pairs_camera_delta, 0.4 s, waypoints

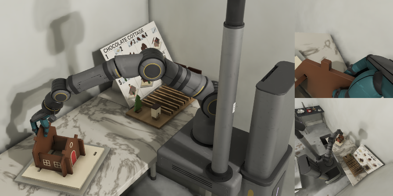R -379 132 1330, 8 85 53, -97 -7 25, 4, tips 13 32 104, 18 48 104, 3 48 104. Base. Camera 946, -3 -85 -53

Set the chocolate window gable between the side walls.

position x=+1 y=+7 z=+4 rotation rx=-0.2 ry=+0.0 rz=+0.9 grip=-4 thumb thumb_x=+0 thumb_y=+8 thumb_z=-3 index index_x=+0 index_y=-4 index_z=-2 middle middle_x=+0 middle_y=-4 middle_z=-2 | base forward=+0 left=+0 turn_left=+0.0
